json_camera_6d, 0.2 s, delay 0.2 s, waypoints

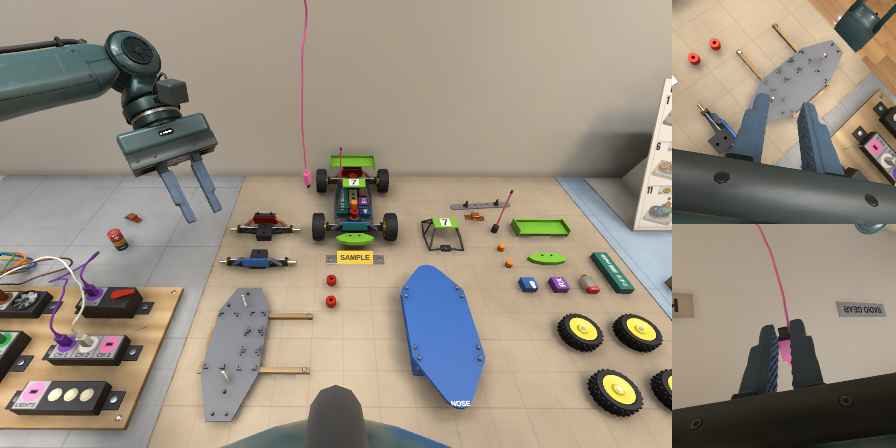R -10 -355 242, -46 5 89, -80 41 -44, 12. L -189 -21 464, 39 91 15, -79 42 -44, 26. Base. Head 0 43. Camera 1294, 0 -73 -68
{"right": {"position": [-0.010, -0.355, 0.242], "rotation": [0.391, 0.909, 0.145, -0.799, 0.414, -0.437], "gripper": 0.012}, "left": {"position": [-0.189, -0.021, 0.464], "rotation": [0.463, -0.057, -0.884, -0.793, 0.418, -0.442], "gripper": 0.026}, "base": [0.000, 0.000, 0.000], "head": [0.000, 0.752]}

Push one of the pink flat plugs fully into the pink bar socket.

{"right": {"position": [-0.011, -0.355, 0.242], "rotation": [0.392, 0.908, 0.145, -0.799, 0.414, -0.436], "gripper": 0.000}, "left": {"position": [-0.189, -0.021, 0.464], "rotation": [0.463, -0.057, -0.885, -0.793, 0.418, -0.442], "gripper": 0.026}, "base": [0.001, 0.020, 0.000], "head": [0.000, 0.752]}
